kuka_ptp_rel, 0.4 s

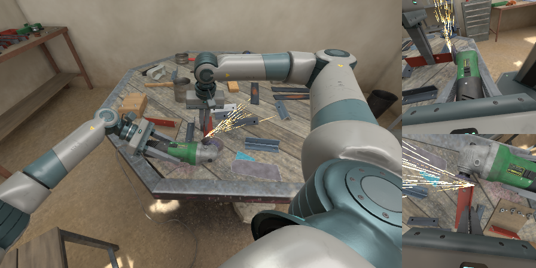R joints 90 67 -91 119 -97 89 -91, 530 -396 125, 10 -6 -99, 60 80 1, 3. L joints 67 -1 -75 66 -60 76 -77, 495 -246 104, -61 -61 -51, -71 70 0, 60. Torso joints 612. Base. Head -39 44. Camera 122 -55 603, 56 -45 -70, -62 -78 0

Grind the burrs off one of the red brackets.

R: PTP_REL {A1 -0.01, A2 0.05, A3 0.03, A4 0.19, A5 0.00, A6 0.04, A7 0.14}
R: GRIP(0.4)
L: GRIP(49.6)
